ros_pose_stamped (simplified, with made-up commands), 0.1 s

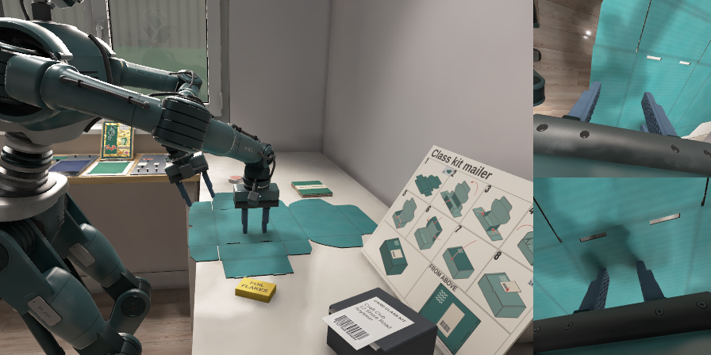R 501 -59 19, -1 15 -99, -100 -1 1, 40. L 362 74 61, 36 -2 -93, 93 1 36, 60. Base. Camera 369 -996 441, 16 94 -29, 99 -16 2
right_pose: {position: {x: 0.5012, y: -0.0592, z: 0.0187}, orientation: {x: -0.709, y: 0.701, z: 0.056, w: 0.052}}
right_gripper: {position: 0.0400}
left_pose: {position: {x: 0.3616, y: 0.0745, z: 0.0611}, orientation: {x: 0.694, y: 0.697, z: 0.122, w: 0.135}}
left_gripper: {position: 0.0600}
base: {forward: 0.0000, left: 0.0000, turn_left: 0.000}

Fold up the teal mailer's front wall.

right_pose: {position: {x: 0.5018, y: -0.0585, z: 0.0047}, orientation: {x: -0.709, y: 0.701, z: 0.056, w: 0.055}}
left_pose: {position: {x: 0.3346, y: 0.0658, z: 0.0684}, orientation: {x: 0.684, y: 0.686, z: 0.169, w: 0.182}}
